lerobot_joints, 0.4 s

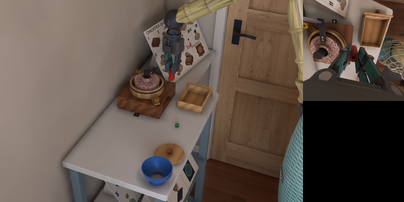R joints 165 18 -12 104 -16 -58 107, 653 -457 201, 0 1 -100, -91 42 0, 22. Torso joints 527. Camera 505 1055 1158, 13 -79 -60, -99 -16 0
{"j1.pos": 164.8, "j2.pos": 18.0, "j3.pos": -12.1, "j4.pos": 104.3, "j5.pos": -15.7, "j6.pos": -57.5, "j7.pos": 106.7, "grip.pos": 20, "t1.pos": 527.0}

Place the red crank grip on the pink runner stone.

{"j1.pos": 160.1, "j2.pos": 20.9, "j3.pos": -11.7, "j4.pos": 87.4, "j5.pos": -15.9, "j6.pos": -68.7, "j7.pos": 102.1, "grip.pos": 0, "t1.pos": 527.9}
